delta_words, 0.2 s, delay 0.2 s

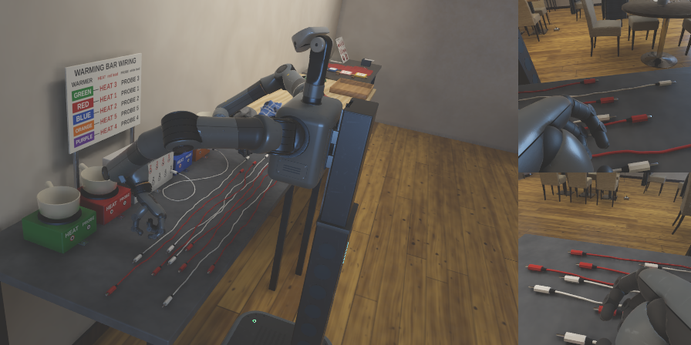R 34 778 1928, 14 86 49, 87 13 -47, 9, tips 17 28 107, 26 64 109, 6 43 74, -13 40 66. L -248 776 1136, -18 86 -48, -98 -12 16, 8, tips 17 -29 107, 26 -64 109, 6 -44 75, -13 -40 66. Base. Camera 827, 5 41 91, 99 -13 0

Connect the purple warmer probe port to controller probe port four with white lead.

R right 6 down 1 cw 1 close 1t499501500i500499500m500500500r500501499 L down 3 near 6 tipaway 0 open 1t500500500i500500500m500500499r500500499 B500500500
